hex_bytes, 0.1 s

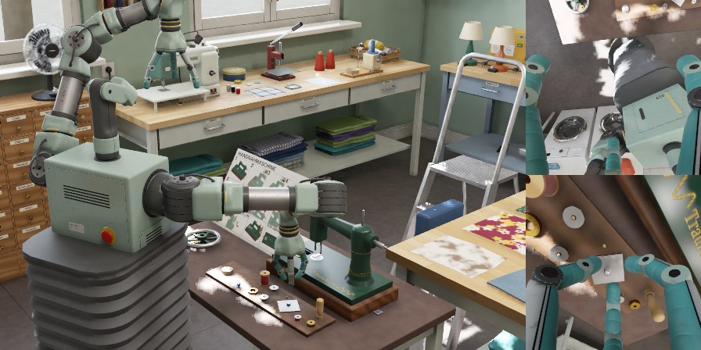R 85 1062 1861, 5 100 -2, 87 -6 -50, 31, tips 0 -24 147, 20 11 147, -20 12 147. L -266 486 2012, 0 100 0, 89 0 -46, 142, tips 0 82 147, 71 -41 147, -71 -41 147. Base. Camera 1150, 0 36 93, 100 0 0

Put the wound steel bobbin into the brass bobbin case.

70F89D83A7F97F479BC7D800800800800800800800800800800800800800800800000800800800800800800800800800800800800
